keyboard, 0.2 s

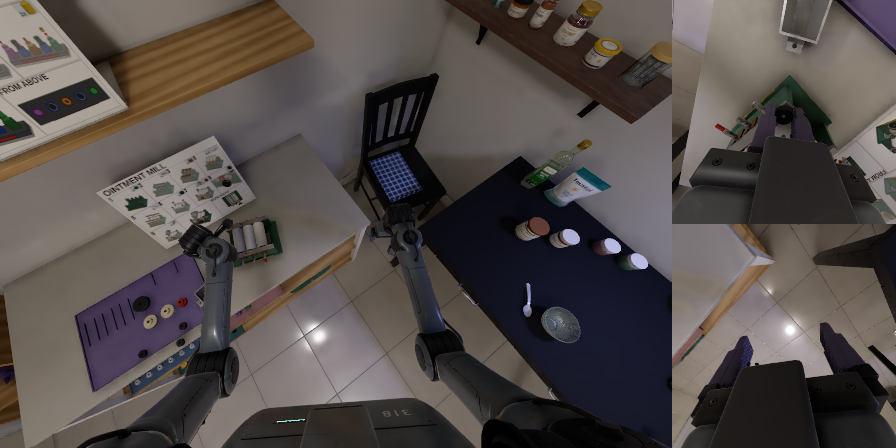R 189 823 264, 0 100 0, 100 0 6, 94. L -389 808 187, 0 100 0, -81 0 59, 24. Base. Camera 920, 0 93 36, 100 0 0

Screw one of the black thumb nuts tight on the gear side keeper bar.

L> e25 x8
